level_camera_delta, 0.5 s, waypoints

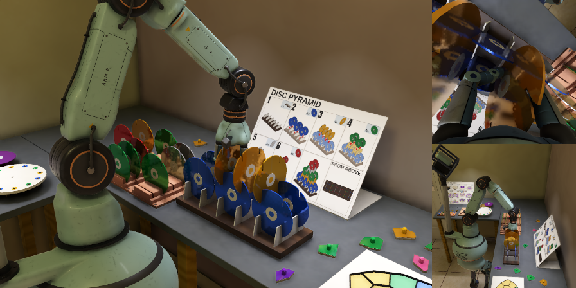R 45 562 1160, -4 100 -4, -72 0 69, 1, tips 0 -8 145, 5 6 146, -7 6 146. Base. Camera 687, 0 38 92, 100 -1 0

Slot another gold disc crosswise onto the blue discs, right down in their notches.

R498475501500500501502t500499500i501500499m499500499
